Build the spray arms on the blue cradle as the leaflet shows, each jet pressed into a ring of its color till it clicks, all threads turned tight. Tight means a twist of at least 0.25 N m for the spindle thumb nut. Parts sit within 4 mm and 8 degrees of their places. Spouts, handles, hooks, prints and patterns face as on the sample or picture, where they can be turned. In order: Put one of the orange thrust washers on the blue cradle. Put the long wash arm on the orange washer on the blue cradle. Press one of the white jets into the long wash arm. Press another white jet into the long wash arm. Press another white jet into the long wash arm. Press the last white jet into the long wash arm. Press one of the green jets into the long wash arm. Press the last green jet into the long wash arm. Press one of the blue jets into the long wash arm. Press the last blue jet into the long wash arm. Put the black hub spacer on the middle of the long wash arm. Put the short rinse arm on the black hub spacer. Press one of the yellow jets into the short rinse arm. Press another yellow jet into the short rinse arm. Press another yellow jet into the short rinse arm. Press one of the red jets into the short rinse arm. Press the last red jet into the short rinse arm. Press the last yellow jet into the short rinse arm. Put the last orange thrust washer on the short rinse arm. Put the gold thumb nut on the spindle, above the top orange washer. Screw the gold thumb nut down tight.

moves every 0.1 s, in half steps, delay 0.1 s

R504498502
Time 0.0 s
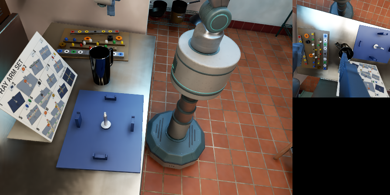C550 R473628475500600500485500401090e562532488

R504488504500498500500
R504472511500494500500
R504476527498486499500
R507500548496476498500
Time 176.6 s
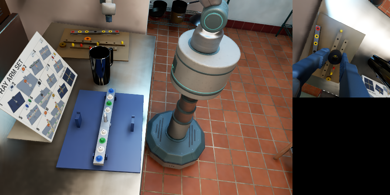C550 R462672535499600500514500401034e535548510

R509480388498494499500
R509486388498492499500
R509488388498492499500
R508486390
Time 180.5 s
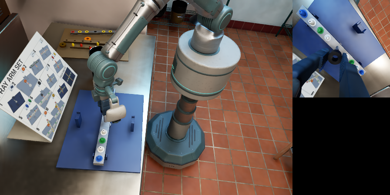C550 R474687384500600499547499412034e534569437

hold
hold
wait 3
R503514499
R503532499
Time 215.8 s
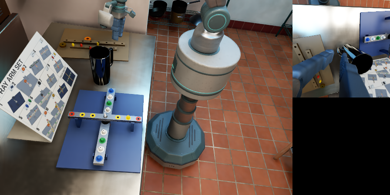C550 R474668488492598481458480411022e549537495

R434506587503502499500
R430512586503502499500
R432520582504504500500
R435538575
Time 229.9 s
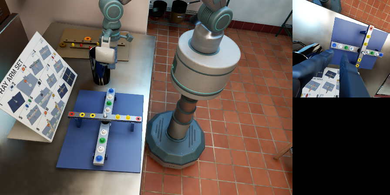C550 R477663427500599488491488401022e546542468

R505500615502498501500
R512498614500496500500
R518496610500492500500
R523494610500492500500
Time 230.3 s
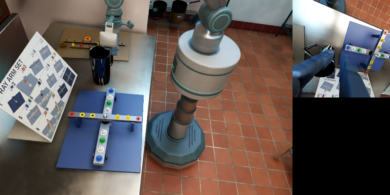C550 R477663454500599488493488401022e548539479

R523496610500492500500
R518498612500492500500
R504502612500492500500
R492508610500494500500
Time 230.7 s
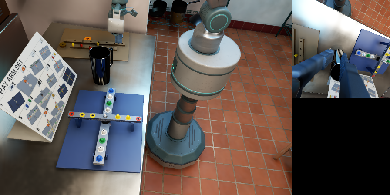C550 R481663474500599487498487401022e552536489

R476514606
R464518603502498501500
R451522598
R442526592
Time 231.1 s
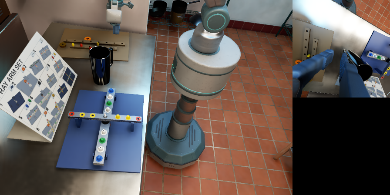C550 R475666499500599486502486401022e547539498

R434530586500500500500
R431532579
R431538575
R433546571
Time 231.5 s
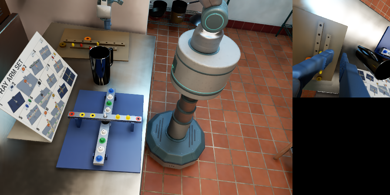C550 R460673517501599485502485401022e534548507

R437558567
R443570561499500502500
R453582548
R464590536
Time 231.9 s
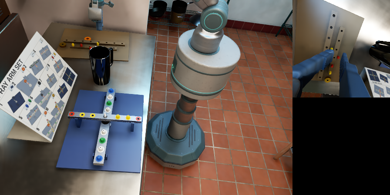C550 R448687531501599484502484401022e521563516

R478586521
R489574508
R497556501
R499538497
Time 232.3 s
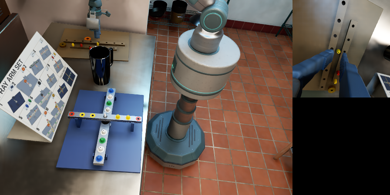C550 R443704536501599484502484401022e512577521

R501522498
R501508498
hold
hold
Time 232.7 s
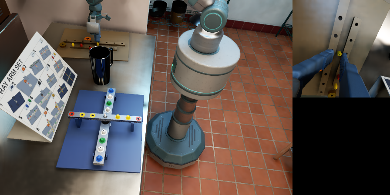C550 R443708536500599484502484401022e510581522

hold
hold
R502498496
R503498495
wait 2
R501496498
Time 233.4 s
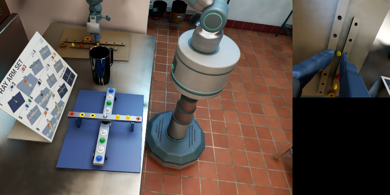C550 R443708535500599485502485401022e510580522

hold
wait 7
R503514495
R503530490498500499500
R502536492
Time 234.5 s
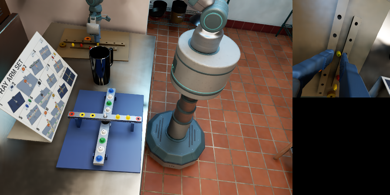C550 R443711534500599484502484401022e510581522

R501526498
R504512500
R503500499
hold
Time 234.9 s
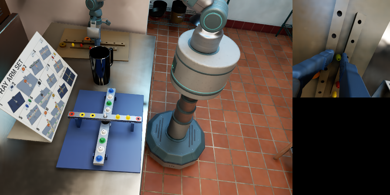C550 R443716534501599484502484401022e508585522

R501498498500500500488
hold
hold
hold
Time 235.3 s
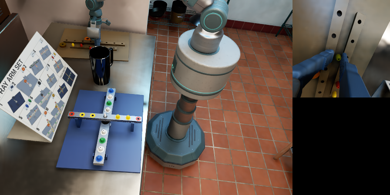C550 R443716534501599484502484401018e508585522

hold
R503496499502500501496
hold
hold
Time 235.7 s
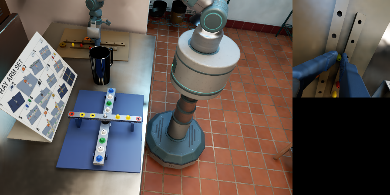C550 R443716534501599484502484401012e508585522

R501498498
hold
hold
hold
R503476499
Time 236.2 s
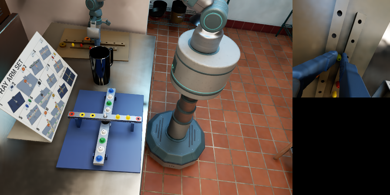C550 R443716534501599484502484401012e508585522

R502454496
R496432476499502502500
R491426451498502499500
R484432425498504499500
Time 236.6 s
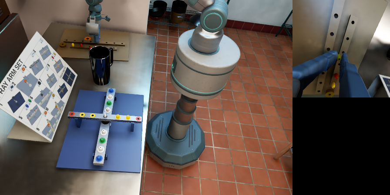C550 R442706531499599484501484401012e510580520

R481448405498504499500
R477464394498504499500
R476472392498506499500
R476478392
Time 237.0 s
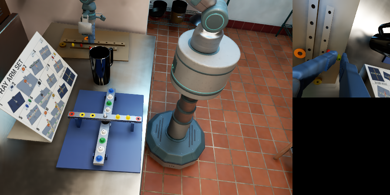C550 R438696512500599483498483401012e511573510

R479480391499504502500
R480480389499504502500
R482478390497504501500
R483476391
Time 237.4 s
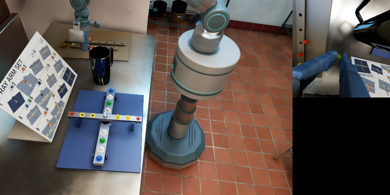C550 R433692488499599483495483402012e511572497

R488478391497502501500
R490476392
R494474392
R499472392497500501500
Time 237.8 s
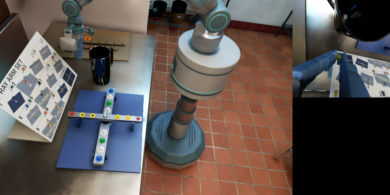C550 R430688465499598483493482402012e511572485

R506474391
R514474393
R524476395
R532476397497500501500
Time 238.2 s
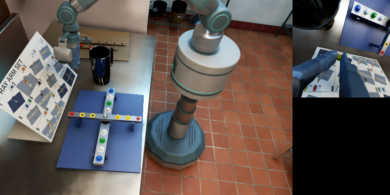C550 R431683441499598482493482402012e513572474

R538476398
R544476399497498501500
R550478400
R556482403498498499500
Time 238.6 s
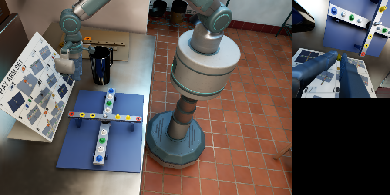C550 R439678419498598481494481402012e518569463

R557486405498498499500
R557494405498496499500
R558508408
R552532419497498501500
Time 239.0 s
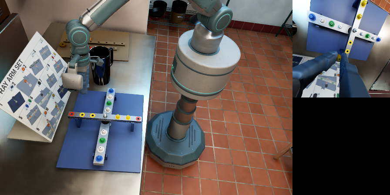C550 R451677399499598481496481402012e524567453

R542552434497498501500
R527560460
R513558482
R506544496
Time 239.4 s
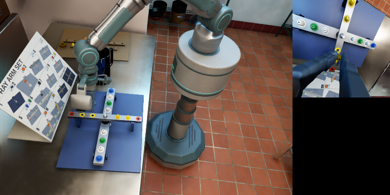C550 R458688386499598480497480402012e525572445

R504530500
R504512502
hold
hold
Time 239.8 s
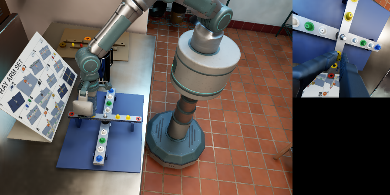C550 R459694386499598480497480402012e524575443

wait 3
R503496504
R502496505
hold
hold
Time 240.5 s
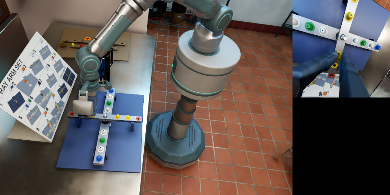C550 R458694386499598480497480402012e524575443

hold
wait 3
R503500499498500499500
R504504497
R504508497497500501500
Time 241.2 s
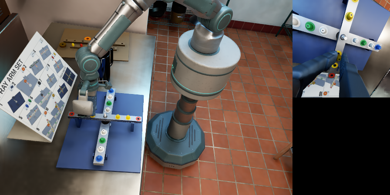C550 R458694386499598480497480402012e524576443

R504506500497500501490
R504506502
R503506504
hold
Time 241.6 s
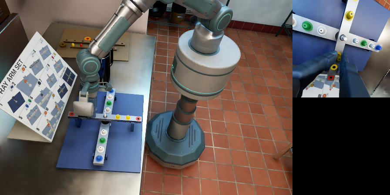C550 R459696386499598478496478403012e523576443

hold
R502496501
hold
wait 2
R504502502
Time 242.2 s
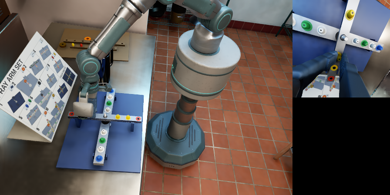C550 R458697386499598478496478403012e523577443

R504510502
R504514502
R502516501
R503524499
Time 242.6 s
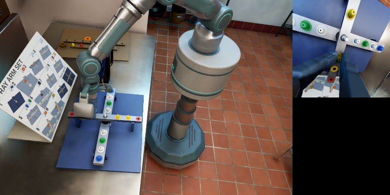C550 R459698386499598478497478403012e522578442

R503528499
R503528499
R503526499
R503514499
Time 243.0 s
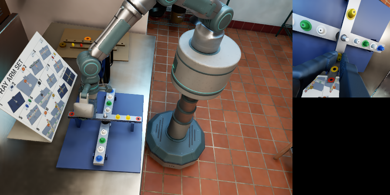C550 R459699386499598478497478403012e522579442

R504502502
R504496502
R504494502
R504494502
